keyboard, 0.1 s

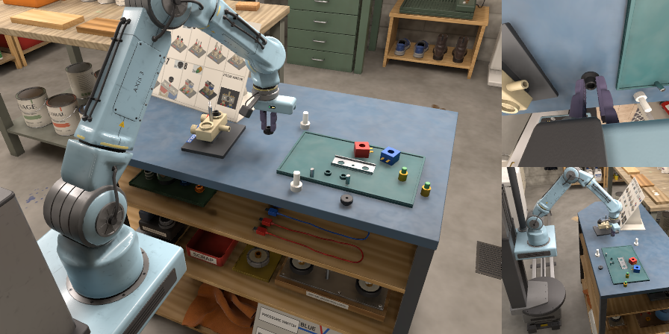R 22 595 996, 0 100 -1, 93 0 -36, 15. Base. Camera 675, -2 59 81, 100 3 0

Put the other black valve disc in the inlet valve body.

> a22 r5 w4 x15
